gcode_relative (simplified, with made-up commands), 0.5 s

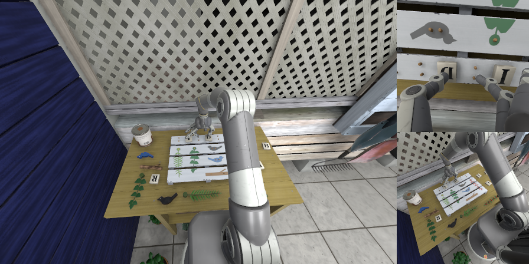R 700 77 91, 0 -2 -100, -2 100 -2, 62, tips 0 -45 177, 30 125 157, 0 40 178, -30 125 157. Base. Camera 24 152 809, 70 -4 -71, -6 -100 0

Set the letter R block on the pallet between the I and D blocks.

G91 G1 X-72.7 Y80.6 Z7.0 A0.0 B0.1 C21.0 S69.0
M100 (thumb) 0.0 3.1 -1.8
M100 (middle) 0.0 1.2 -0.5
